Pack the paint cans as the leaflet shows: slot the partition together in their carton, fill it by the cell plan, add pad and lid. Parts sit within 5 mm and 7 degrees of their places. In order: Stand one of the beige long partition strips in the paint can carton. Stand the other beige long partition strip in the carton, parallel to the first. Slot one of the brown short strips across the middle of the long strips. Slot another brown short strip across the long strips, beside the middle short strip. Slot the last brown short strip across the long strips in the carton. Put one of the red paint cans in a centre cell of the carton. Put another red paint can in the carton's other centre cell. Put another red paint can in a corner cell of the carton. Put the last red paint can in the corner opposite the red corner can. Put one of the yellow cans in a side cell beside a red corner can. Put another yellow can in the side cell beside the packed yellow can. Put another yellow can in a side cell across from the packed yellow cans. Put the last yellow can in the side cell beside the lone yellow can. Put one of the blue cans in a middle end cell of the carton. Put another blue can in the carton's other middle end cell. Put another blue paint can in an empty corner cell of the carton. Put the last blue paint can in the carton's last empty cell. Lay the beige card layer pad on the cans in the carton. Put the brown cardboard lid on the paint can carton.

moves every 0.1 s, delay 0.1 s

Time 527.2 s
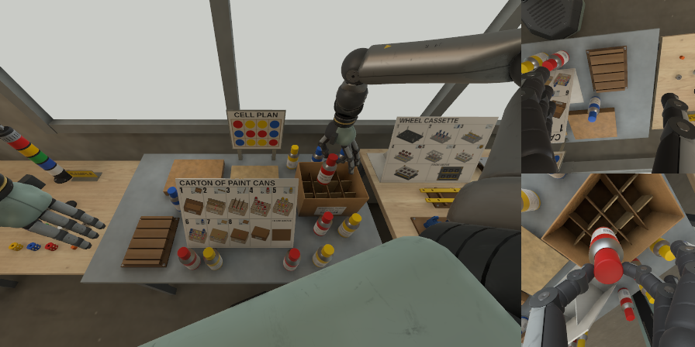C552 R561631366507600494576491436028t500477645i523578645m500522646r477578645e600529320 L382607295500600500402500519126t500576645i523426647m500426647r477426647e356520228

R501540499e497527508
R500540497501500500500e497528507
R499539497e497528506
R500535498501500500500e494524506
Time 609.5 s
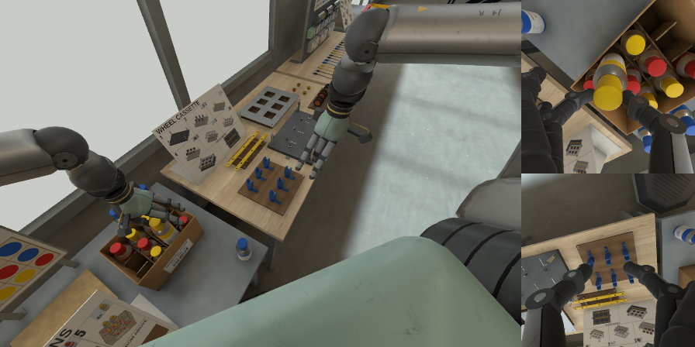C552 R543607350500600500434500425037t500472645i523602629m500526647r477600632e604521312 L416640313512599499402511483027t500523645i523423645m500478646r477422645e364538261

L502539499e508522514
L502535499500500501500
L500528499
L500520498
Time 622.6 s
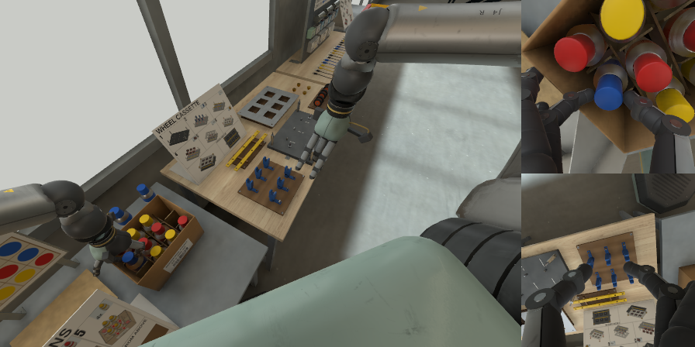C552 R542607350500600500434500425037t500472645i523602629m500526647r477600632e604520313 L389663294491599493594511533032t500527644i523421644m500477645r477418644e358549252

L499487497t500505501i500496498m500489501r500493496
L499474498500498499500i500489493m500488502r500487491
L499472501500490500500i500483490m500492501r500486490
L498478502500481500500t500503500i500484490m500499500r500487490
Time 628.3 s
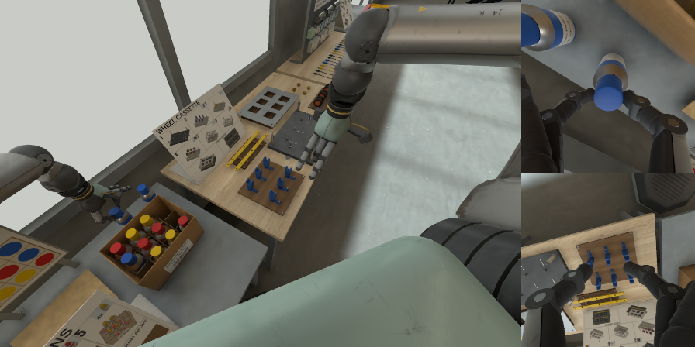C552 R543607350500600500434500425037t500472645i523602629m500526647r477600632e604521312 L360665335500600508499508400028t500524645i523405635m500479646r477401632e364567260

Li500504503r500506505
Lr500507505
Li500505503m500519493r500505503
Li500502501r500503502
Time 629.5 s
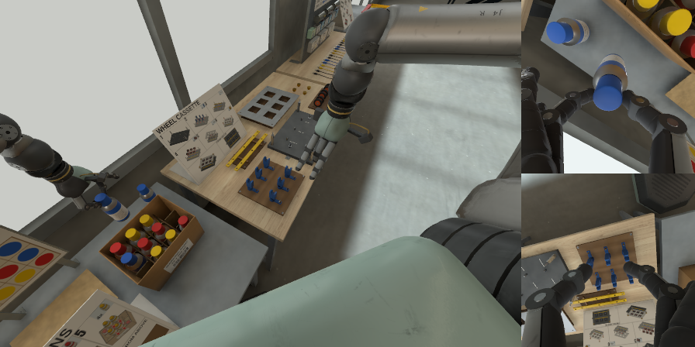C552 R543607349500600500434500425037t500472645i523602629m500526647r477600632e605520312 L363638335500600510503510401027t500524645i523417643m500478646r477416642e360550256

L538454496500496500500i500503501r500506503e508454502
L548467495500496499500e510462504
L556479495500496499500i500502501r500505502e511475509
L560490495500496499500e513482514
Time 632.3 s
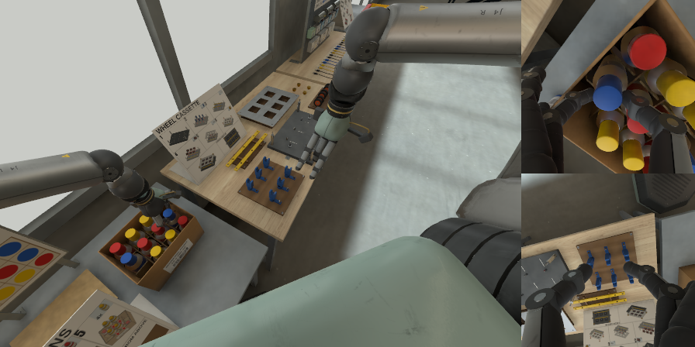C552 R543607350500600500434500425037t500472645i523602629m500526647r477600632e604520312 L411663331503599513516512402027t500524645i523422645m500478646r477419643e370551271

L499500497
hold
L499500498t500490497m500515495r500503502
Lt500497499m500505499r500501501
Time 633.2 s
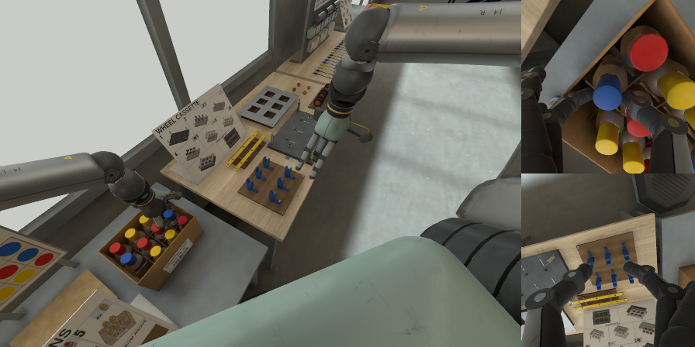C552 R543607350500600500434500425037t500472645i523602629m500526647r477600632e604520312 L411664331503599513516512402031t500525645i523422645m500476647r477417642e370552271

Lt500503500m500497500
Lr500502502
Lt500501500r500503502
hold
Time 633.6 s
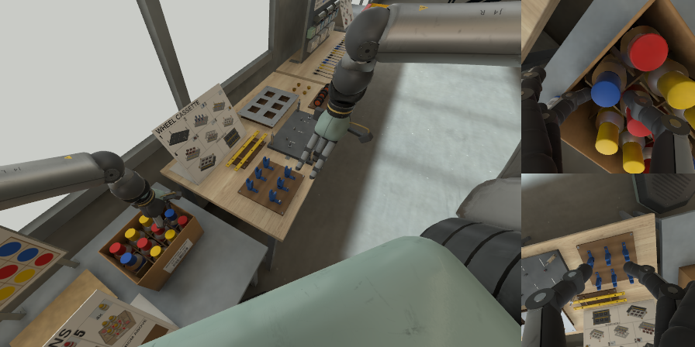C552 R543607350500600500434500425037t500472645i523602629m500526647r477600632e604520312 L411663331504599513516512402036t500528645i523422645m500474647r477417642e370552271

hold
Re498499502 L499487498t500503500i500493497m500497500r500497499e501490501
L499474499t500505500i500486492m500494499r500496498
L495468504500497500500i500484491m500496500r500484490
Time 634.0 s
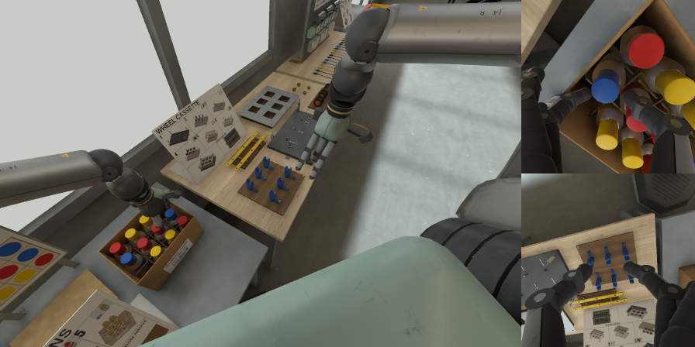C552 R543607350500600500434500425037t500472645i523602629m500526647r477600632e604521312 L411660331503599513517512402039t500529645i523419644m500472647r477416642e370550271

L488470509499494500500t500503500i500487491r500485490
L475481520498490501500i500488491r500487491
L464493530498487502500i500492493r500493494
L458500536498484502500i500493494e516503519
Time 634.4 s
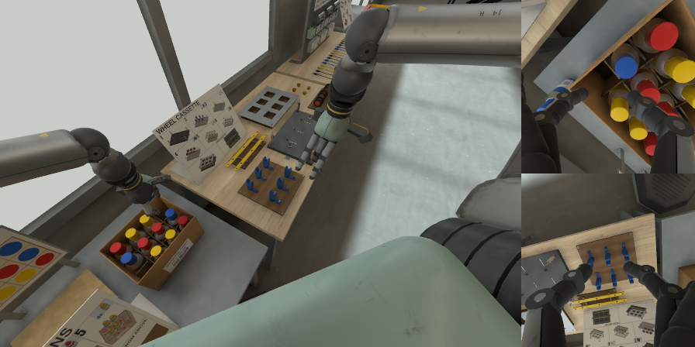C552 R543607350500600500434500425037t500472645i523602629m500526647r477600632e604521313 L403650338501599512527511404046t500532645i523403634m500468647r477400632e369545271

L456501537498483502500e519505522
L458501536499484502500r500497497e524508525
L460502533499486501500
L467501527499490501500
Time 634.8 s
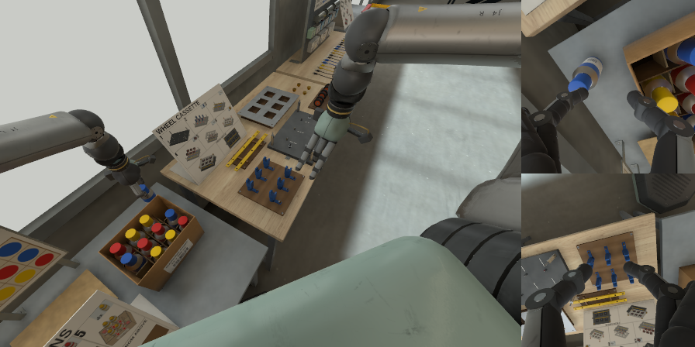C552 R543607349500600500434500425037t500472645i523602629m500526647r477600632e604520312 L385651354497600508549509413046t500532645i523398629m500468647r477400632e378547278

L477500518500493501500
L488499509
hold
L499499498500500501500
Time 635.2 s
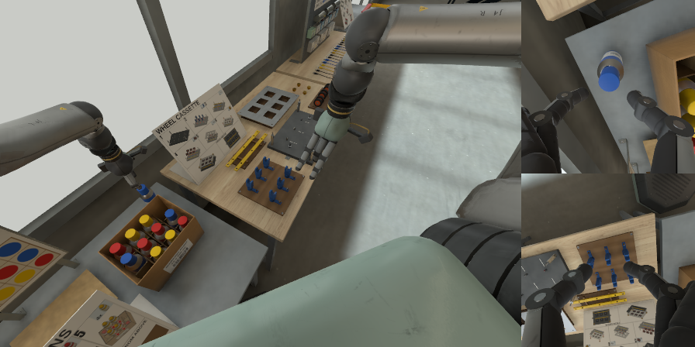C552 R543607349500600500434500425037t500472645i523602629m500526647r477600632e604521312 L376651361496600507556508418046t500532645i523398629m500468647r477400631e386551286

hold
hold
hold
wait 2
L500500497
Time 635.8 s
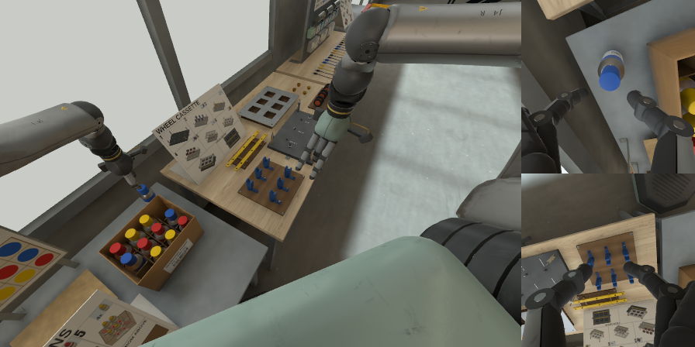C552 R543607349500600500434500425037t500472645i523602629m500526647r477600632e604521312 L376651361495600507556508418046t500532645i523398629m500468647r477400631e387551286

hold
hold
hold
L499513498t500498500m500502500r500498498
L498527498t500495499i500502502m500508499r500499499
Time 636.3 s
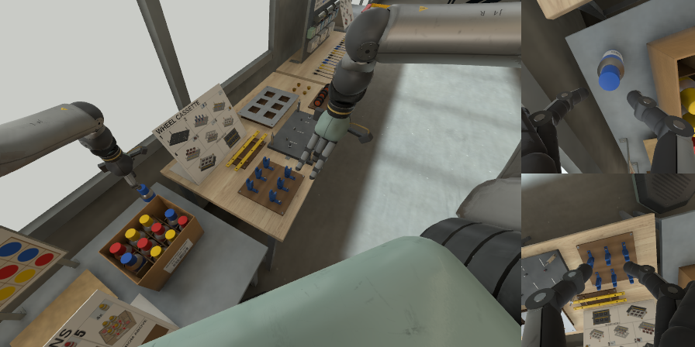C552 R543607349500600500434500425037t500472645i523602629m500526647r477600632e604521312 L376651361495600507556508418046t500532645i523398629m500468647r477400631e387551286

L498531498t500499500i500499500m500502500r500497498
L499524499r500496496
L499513498r500497497
L500503497
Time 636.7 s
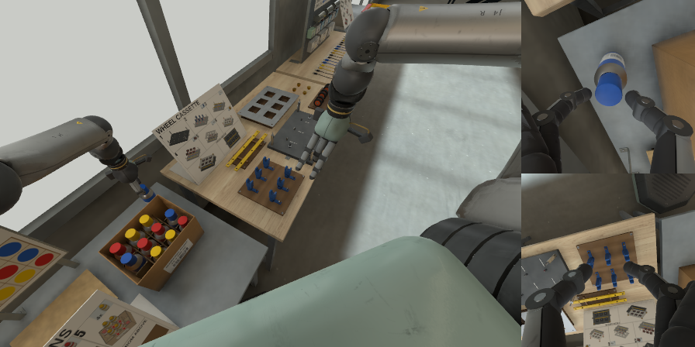C552 R543607349500600500434500425037t500472645i523602629m500526647r477600632e604521312 L375663361495600507556508418040t500530645i523397629m500472647r477399631e390560288

hold
Lt500498500m500502500
Lt500495500m500506500
Lt500491500m500509500
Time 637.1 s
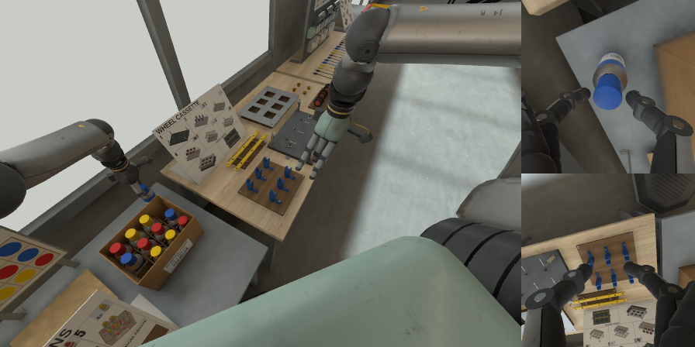C552 R543607349500600500434500425037t500472645i523602629m500526647r477600632e604521312 L375664361495600507556509418042t500531645i523399630m500471647r477398629e390561288

Lt500489500m500510500
Lt500496499i500499499m500506498r500501501
Lt500493498i500502501m500512496r500505504
Lt500489495i500505504m500519492r500506505
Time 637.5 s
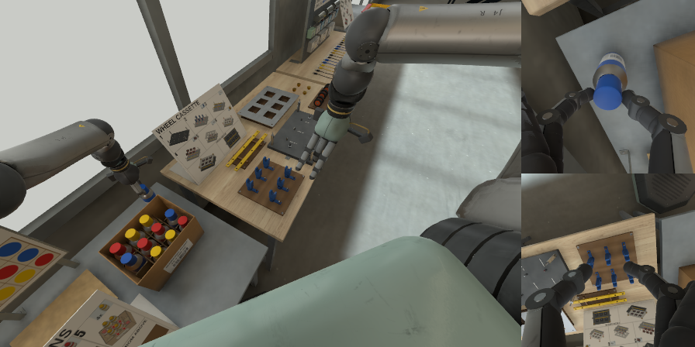C552 R543607349500600500434500425037t500472645i523602629m500526647r477600632e604521312 L375664361495600507556508418029t500524646i523399631m500477647r477398629e390561288

Li500507506r500506505
Lt500486496i500506504m500520493r500506505
Lt500487496i500504503r500506505
Li500503502r500507505
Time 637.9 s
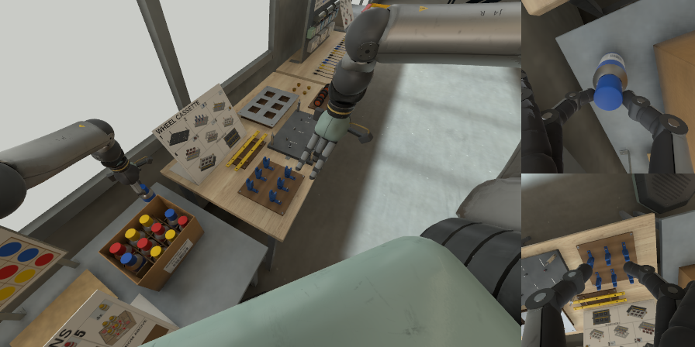C552 R543607349500600500434500425037t500472645i523602629m500526647r477600632e604521312 L375664361495600507556508418028t500524644i523407637m500479646r477404635e390561288

Li500505503r500507504
Li500503502r500506504
Li500503502r500506504
Li500503502r500507504
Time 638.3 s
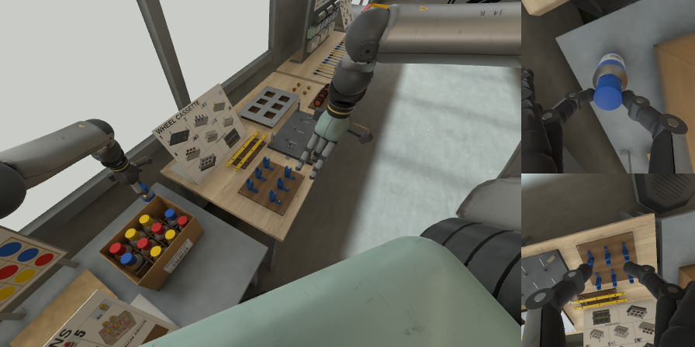C552 R543607349500600500434500425037t500472645i523602629m500526647r477600632e604521312 L375664361495600507556508418027t500524645i523412641m500478646r477412640e390561288

Li500502501r500503502
L500498498
Lr500501500
Li500502501r500500499
hold
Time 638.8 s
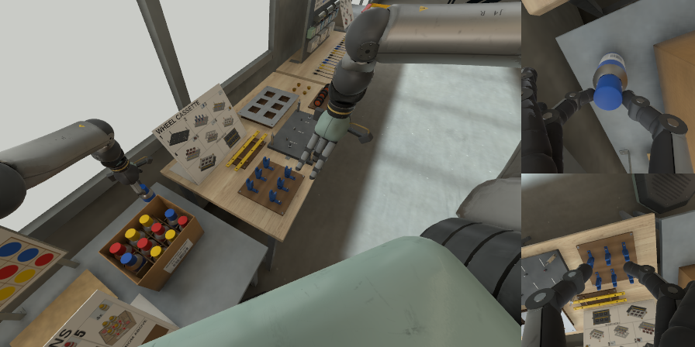C552 R543607349500600500434500425037t500472645i523602629m500526647r477600632e604521312 L375664361495600507556508418027t500524645i523414642m500478646r477416643e390561288

Li500503501r500502501
L501490498i500502501r500505502
L501475498501502500500i500502501
L501458496501504500500i500503501
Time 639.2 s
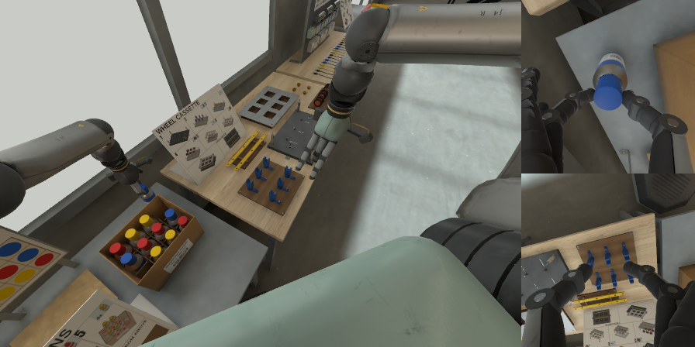C552 R543607349500600500434500425037t500472645i523602629m500526647r477600632e604521312 L376663361495600507556508418027t500524645i523417643m500478646r477419644e390560287

L502443494501507500500
L507436491501509500500
L512435486501511501500i500502501
L520442478501511501500
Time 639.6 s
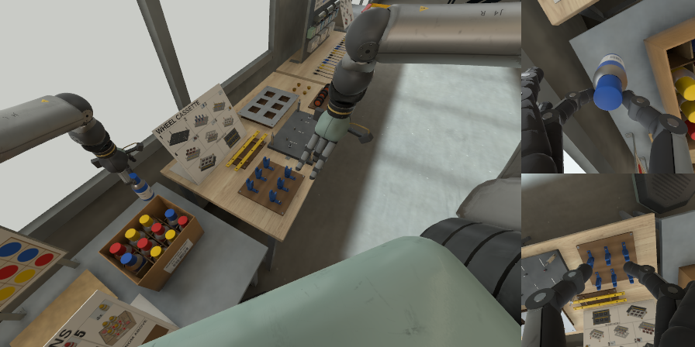C552 R543607349500600500434500425037t500472645i523602629m500526647r477600632e604521312 L377641359495599509548510413027t500524645i523420644m500478646r477422645e381545281

L529452470501511500500
L537464464501511500500e484476475
L539477461501510500500e489478479
L534492465500508500500e494484486
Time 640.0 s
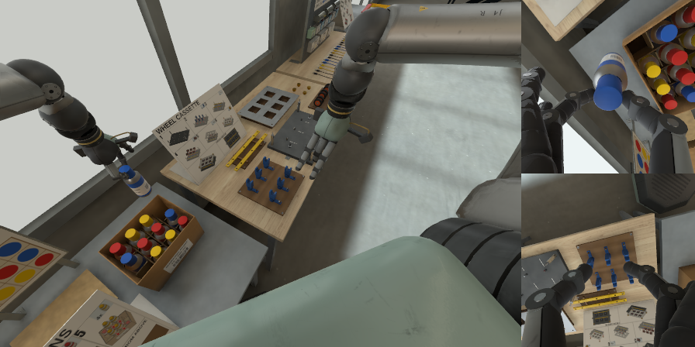C552 R543607349500600500434500425037t500472645i523602629m500526647r477600632e604521312 L389620348496599513533513406027t500524645i523422645m500478646r477422645e372532269

L522507477500505500500e498497496
L512513488e499503500
hold
hold
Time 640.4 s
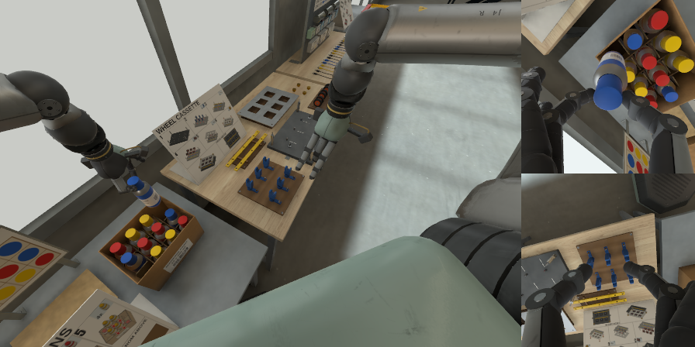C552 R543607350500600500434500425037t500472645i523602629m500526647r477600632e604521313 L399621338496599513525514404027t500524645i523422645m500478646r477422645e369528265

hold
hold
L501509498
L501521498
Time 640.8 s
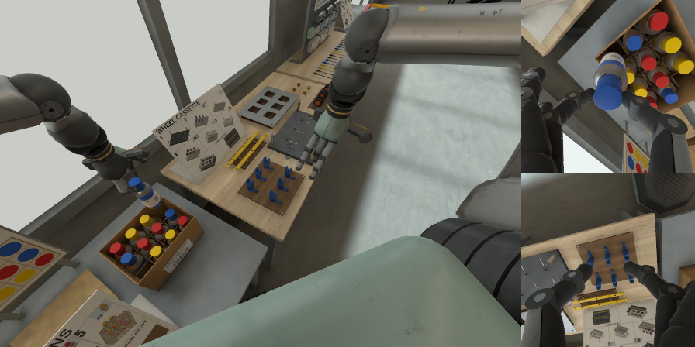C552 R543607349500600500434500425037t500472645i523602629m500526647r477600632e604521312 L399622337496599513525514404027t500524645i523422645m500478646r477422645e369528265

L501532498
L500538499
L499540498
L500540498e503521509
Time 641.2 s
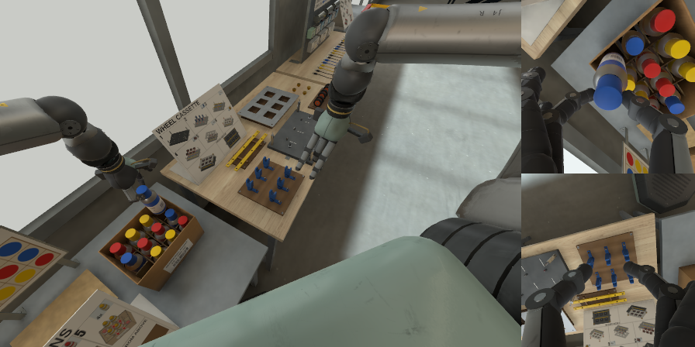C552 R543607350500600500434500425037t500472645i523602629m500526647r477600632e604521312 L399635337496599513525513404027t500524645i523422645m500478646r477422645e369535268

L500540499e505519510
L500540499
L500535499500501499500
L499528499
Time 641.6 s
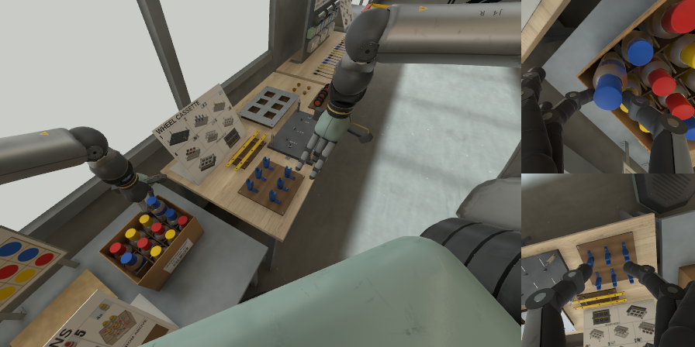C552 R543607349500600500434500425037t500472645i523602629m500526647r477600632e604521312 L399653337496599513525513404027t500524645i523422645m500478646r477422645e371545271

L500520499
L500512498
L500505498
hold
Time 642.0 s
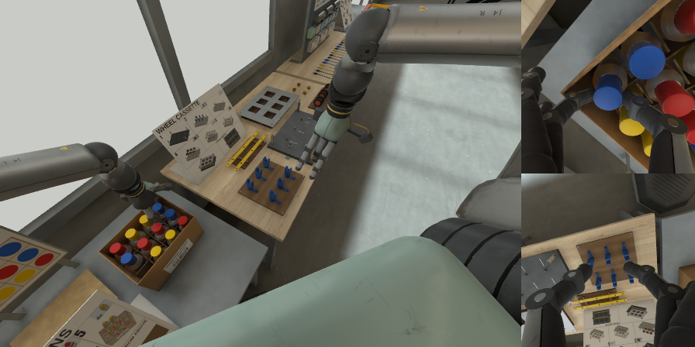C552 R543607349500600500434500425037t500472645i523602629m500526647r477600632e604521312 L399663337497599513524513404027t500524645i523422645m500478646r477422645e372551272

hold
L500499499
hold
hold
L500499499
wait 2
L500500499t500493498m500510497
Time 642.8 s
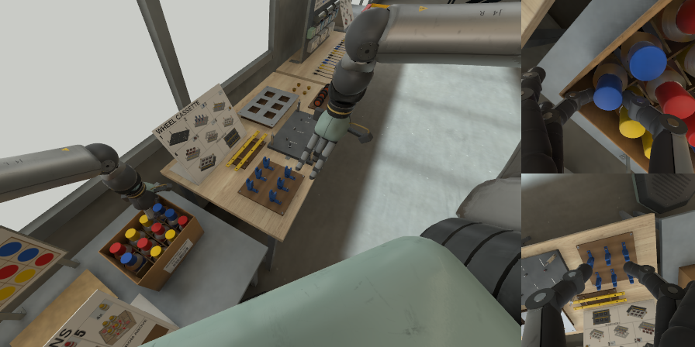C552 R543607350500600500434500425037t500472645i523602629m500526647r477600632e604521312 L399663338497599513524513404027t500524645i523422645m500478646r477422645e372551273

Lt500501500m500501500
Lm500499500
L499500499t500501500
Lt500501500m500500499
Lt500502500m500499500
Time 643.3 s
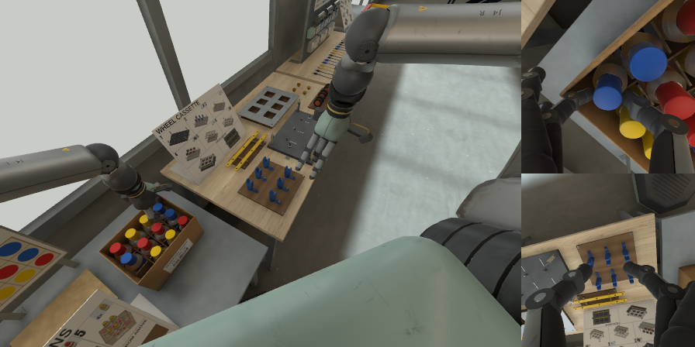C552 R543607350500600500434500425037t500472645i523602629m500526647r477600632e604521312 L399664338497599513524513404031t500525645i523422645m500476647r477422645e372551273

Lt500503500m500498500
hold
Lt500501500m500498500
Lm500498500
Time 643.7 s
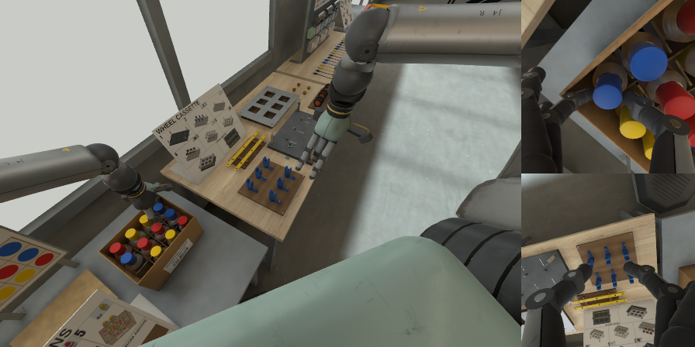C552 R543607350500600500434500425037t500472645i523602629m500526647r477600632e604521312 L399664338497599513524513404034t500527645i523422645m500476646r477422645e372551273

Lm500497500
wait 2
L499486499t500503500i500496498m500494500r500495498
L498472498500502500500t500505500i500486492m500491500r500486492e497482496
L494464494500513500500m500495500r500483491e493476490
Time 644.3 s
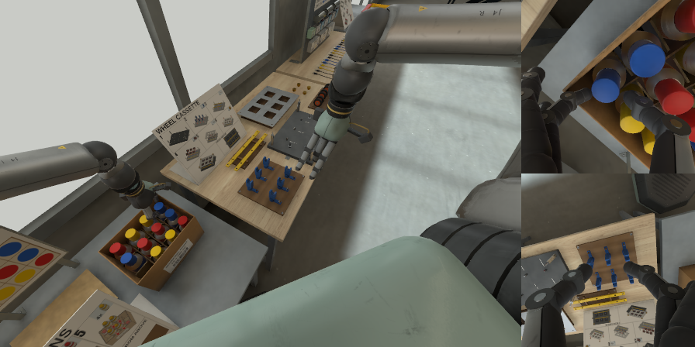C552 R543607350500600500434500425037t500472645i523602629m500526647r477600632e604521312 L399660338497599513524513404039t500529645i523420644m500472646r477420644e371550272

L487463487500526500500i500486492m500498500r500484490e487474480
L479469480500535500500i500488491m500501500r500488491e484477474
L474479476499540500500i500490492e482487470
L472485476499542500500i500495496r500497498e484495472
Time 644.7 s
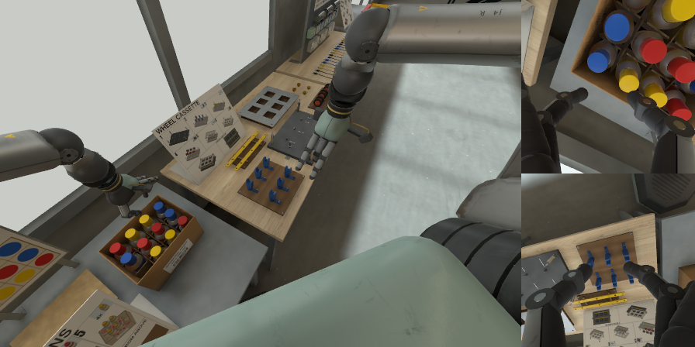C552 R543607349500600500434500425037t500472645i523602629m500526647r477600632e604521312 L392646332502599513484513402046t500532645i523403634m500468646r477404635e365540264

L473488478499541500500i500498498e487496475
L475488479499541500500i500497498e491498481
L476487479499542500500i500496496r500495496e492502483
L478488480499542500500i500496496e493502485
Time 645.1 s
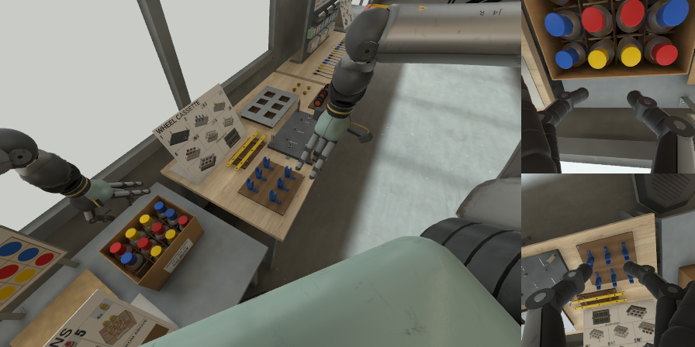C552 R543607350500600500434500425037t500472645i523602629m500526647r477600632e604521312 L381641323508599508430512430046t500532645i523402633m500469646r477401633e359537252

L478488480500542500500i500496496
L478488480500542501500
L477488480500542501500r500498498e498495492
L478488480500542501500e498497492
